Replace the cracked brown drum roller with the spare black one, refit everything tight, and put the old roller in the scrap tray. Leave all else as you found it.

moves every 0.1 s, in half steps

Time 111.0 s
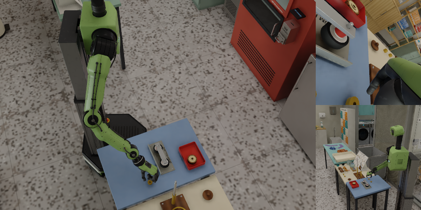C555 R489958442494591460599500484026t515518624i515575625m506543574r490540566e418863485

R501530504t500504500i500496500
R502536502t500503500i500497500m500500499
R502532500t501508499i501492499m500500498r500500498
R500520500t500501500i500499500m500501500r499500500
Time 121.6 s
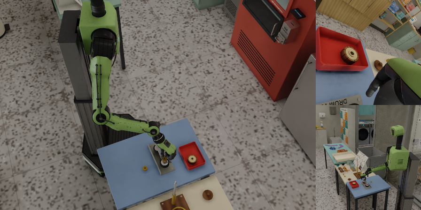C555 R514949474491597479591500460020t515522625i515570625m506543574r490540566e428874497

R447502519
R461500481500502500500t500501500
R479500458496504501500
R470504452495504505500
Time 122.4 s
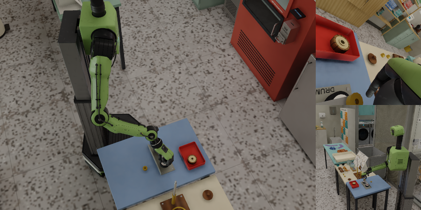C555 R511949465489596476590500457017t515524625i515569625m506543574r490540566e427872493

R525498543504498499500
R526496547507496495500i500501500
R510494545507496495500t506504500
R470496543507496495500t507508499
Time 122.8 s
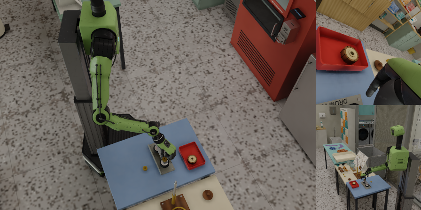C555 R514949474491597479591500460020t515522625i515570625m506543574r490540566e428874497

R447502519t503505499
R461502481500502500500t500501500
R479500458496504501500
R470504452495504505500
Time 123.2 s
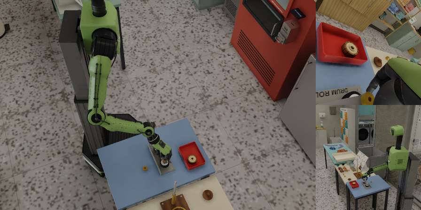C555 R507949471491597479591499459021t516524625i516577626m506543574r490540566e422871494

R484504453493504505500i499492499
R528502457491504504500t499500500i499490499
R554498479i500495500
R541498519500500500500i500499500
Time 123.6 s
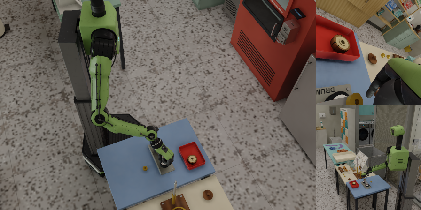C555 R510949464489596475591500458017t515524625i515569625m506543574r490540566e427872493

R510498537504498499500i500501500
R487496530505498497500
R482496516t505503500
Rt504502500
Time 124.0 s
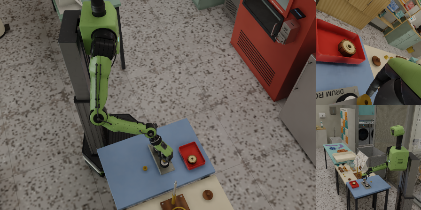C555 R510949470490597478591500459018t514523625i515570626m506543574r490540566e425872495

Rt501501500
hold
Rt499500500
R493500505
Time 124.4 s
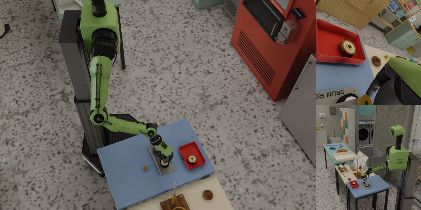C555 R510949470490597478591500459017t515524625i515570626m506543574r490540566e425872495

R482500508502498498500
R473500500
R466500480498500500500
R485502466495502503500i501494499
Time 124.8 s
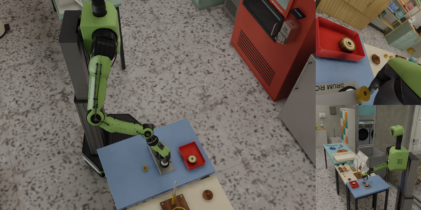C555 R505949468491597478591500459020t515524625i515574626m506543574r490540566e421870492

R531502462493504505500i501492499
R557498482i500497500
R541498517500500500500
R521500542504498499500i499501500
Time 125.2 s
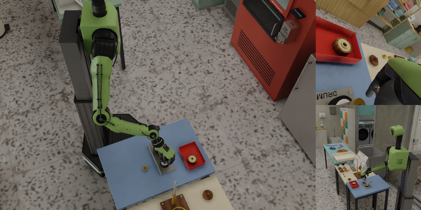C555 R512950466489596476591500458019t512523625i515570626m506543574r490540566e428873494

R525496546507496497500
R510494547507496495500t507504500
R470496543507496495500t508508499
R447502519t504506499
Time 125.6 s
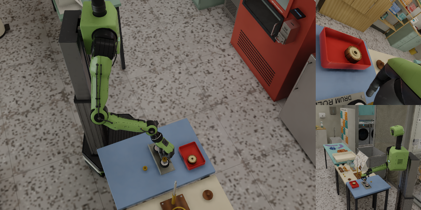C555 R512949475491598480592500460019t515523625i515570625m506543574r490540566e425874497

R461500481500500500500t500501500
R479500458496502501500
R470504450495504505500
R484504453495506505500i499492499
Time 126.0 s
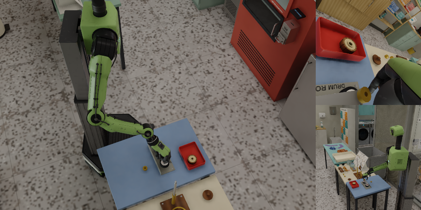C555 R505949468490597478591500459020t516524625i514575626m506543574r490540566e421870493

R528502457493506505500i500490499
R556498480i500496500
R543498520500498500500i500499500
R523498542505496497500i500501500
